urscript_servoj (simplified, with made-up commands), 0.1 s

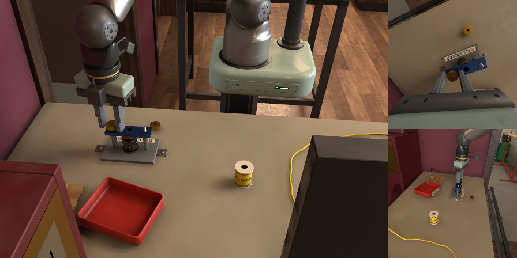R joints 42 33 14 91 -9 57 -10, 516 -290 77, 0 0 -100, 25 97 0, 32. Torso joints 475. Camera 1155 -41 601, -77 -8 -63, -11 99 1
servoj([0.7249, 0.5767, 0.2487, 1.5864, -0.1572, 0.9970, -0.1785])
rq_move(181)
set_torso([0.475])

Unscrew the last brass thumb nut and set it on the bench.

servoj([0.6339, 0.5668, 0.1204, 1.5878, -0.0752, 0.9891, 0.2747])
